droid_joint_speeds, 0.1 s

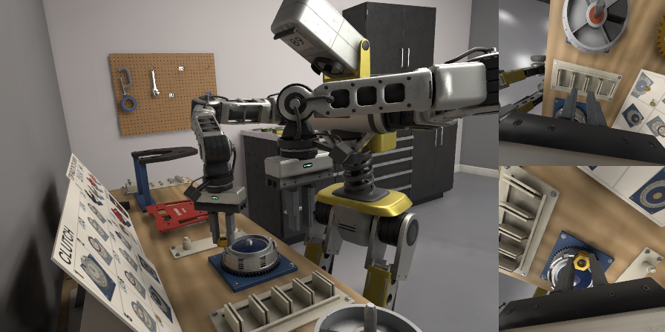R joints 95 15 -107 80 -82 75 -145, 486 -38 97, 0 0 -100, 47 -88 0, 26. L joints 104 41 -100 96 100 -88 -50, 468 181 190, 0 0 -100, 97 -25 0, 18. Torso joints 427. Base. Camera 881 531 416, -64 -74 -22, -75 66 -7

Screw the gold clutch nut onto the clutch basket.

[0.01, 0.17, 0.03, 0.49, -0.03, 0.00, -0.37, 1.00, 0.00, 0.00, 0.00, 0.00, 0.00, 0.00, 0.00, 0.84, 0.000, 0.000, 0.000, 0.00]
